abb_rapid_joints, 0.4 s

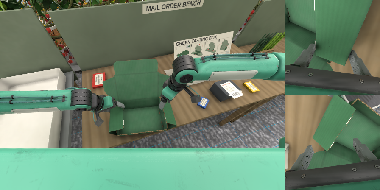R joints 88 43 -95 131 81 -81 42, 423 -122 168, 6 7 -100, -73 68 1, 91. L joints 72 59 -101 136 50 -51 94, 423 145 86, 28 -42 -86, -7 89 -46, 78. Torso joints 639. Base. Head 0 55. Camera 126 0 639, 57 0 -82, 0 -100 0
T_ROB_R: MoveAbsJ [87.9,42.5,-95.5,130.6,81.0,-81.5,41.7], vmax, fine, tool0;
T_ROB_R: g_MoveTo 91.2;
T_ROB_L: MoveAbsJ [72.1,59.4,-100.8,135.5,49.5,-51.4,94.2], vmax, fine, tool0;
T_ROB_L: g_MoveTo 77.7;
Set_torso [638.6];
Set_base [0.0,0.0,0.0];
Set_head [0.0,55.0];

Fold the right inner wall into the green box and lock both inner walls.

T_ROB_R: MoveAbsJ [88.0,34.7,-97.4,128.6,82.3,-83.2,11.2], vmax, fine, tool0;
T_ROB_R: g_MoveTo 95.2;
T_ROB_L: MoveAbsJ [72.0,58.9,-101.1,135.3,49.0,-52.2,94.3], vmax, fine, tool0;
T_ROB_L: g_MoveTo 76.8;
Set_torso [639.6];
Set_base [0.0,-0.1,0.0];
